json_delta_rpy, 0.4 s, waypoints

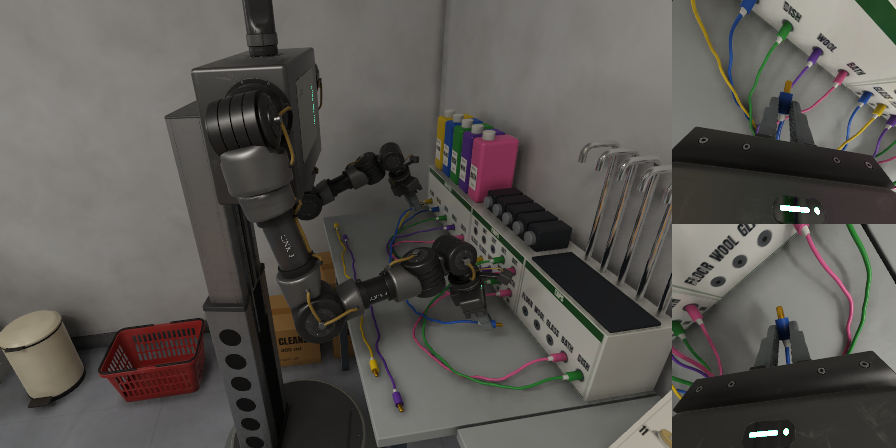R 538 -158 88, 44 4 -90, -13 -99 -10, 16. L 414 367 139, 40 17 -90, 55 -83 9, 16. Base. Camera 293 -913 745, -11 88 -46, 99 9 -6

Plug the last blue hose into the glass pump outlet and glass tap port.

{"right": {"position": {"x": 68.9, "y": -20.5, "z": -13.9}, "rotation": {"roll": -4.7, "pitch": 0.7, "yaw": 17.4}, "grip": 0.00}, "left": {"position": {"x": 94.2, "y": -127.9, "z": 2.0}, "rotation": {"roll": 3.2, "pitch": 2.5, "yaw": -17.3}, "grip": 0.00}, "base": {"forward": -0.1, "left": 0.0, "turn_left": 0.0}}
